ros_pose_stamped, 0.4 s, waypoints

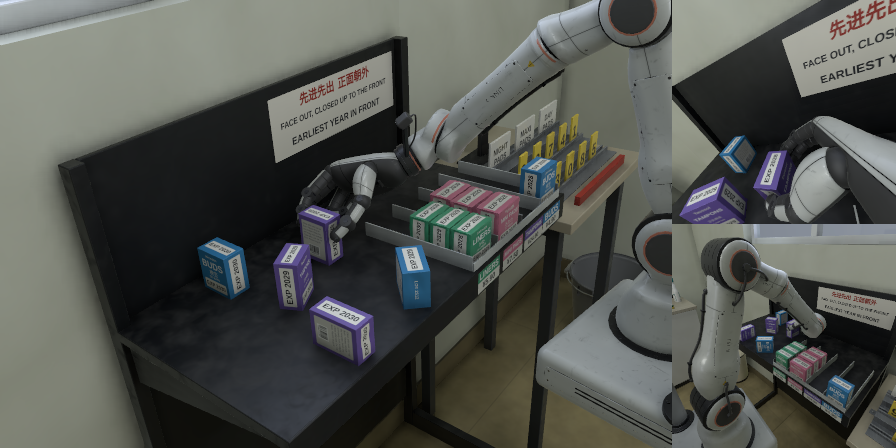R 587 293 66, -11 82 -56, 99 11 -3, 57, tips 21 25 177, 34 103 178, 9 105 178, -14 57 92, -30 56 83. Base. Camera -262 942 651, 68 -55 -48, -66 -75 -8
pose: {position: {x: 0.5869, y: 0.2931, z: 0.0663}, orientation: {x: -0.593, y: -0.654, z: -0.302, w: 0.359}}
gripper: {position: 0.0574}
thumb: {thumb_x: 0.0208, thumb_y: 0.0254, thumb_z: 0.1771}
index: {index_x: 0.0340, index_y: 0.1035, index_z: 0.1781}
middle: {middle_x: 0.0090, middle_y: 0.1048, middle_z: 0.1784}
ring: {ring_x: -0.0138, ring_y: 0.0573, ring_z: 0.0922}
little: {little_x: -0.0300, little_y: 0.0560, little_z: 0.0833}
base: {forward: 0.0000, left: 0.0000, turn_left: 0.000}

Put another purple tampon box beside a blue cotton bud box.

pose: {position: {x: 0.5870, y: 0.2934, z: 0.0612}, orientation: {x: -0.594, y: -0.654, z: -0.302, w: 0.358}}
gripper: {position: 0.0560}
thumb: {thumb_x: 0.0210, thumb_y: 0.0259, thumb_z: 0.1761}
index: {index_x: 0.0340, index_y: 0.1045, index_z: 0.1781}
middle: {middle_x: 0.0090, middle_y: 0.1056, middle_z: 0.1778}
ring: {ring_x: -0.0139, ring_y: 0.0573, ring_z: 0.0923}
little: {little_x: -0.0296, little_y: 0.0560, little_z: 0.0834}
